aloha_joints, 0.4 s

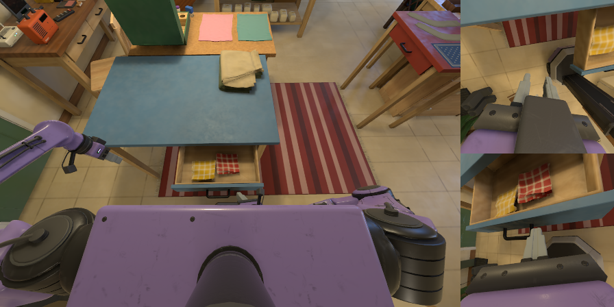R joints 27 46 69 128 -56 79 94, 217 -42 755, 58 38 -72, 14 -92 -37, 0. L joints 67 102 90 109 -60 -78 8, 352 488 882, 0 -17 -98, -30 -94 16, 29. Torso joints 794. Base. Head 0 66. Camera 109 0 1486, 41 0 -91, 0 -100 0
[1.168, 1.773, 1.566, 1.895, -1.052, -1.356, 0.136, 0.31, 0.468, 0.796, 1.198, 2.231, -0.983, 1.383, 1.633, 0.00, 0.794, 0.000, 0.000, 0.000, -0.001, 1.153]

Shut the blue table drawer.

[1.168, 1.773, 1.566, 1.895, -1.052, -1.355, 0.136, 0.31, 0.420, 0.723, 1.180, 2.029, -1.129, 1.348, 1.778, 0.01, 0.794, 0.000, 0.000, 0.000, -0.001, 1.153]
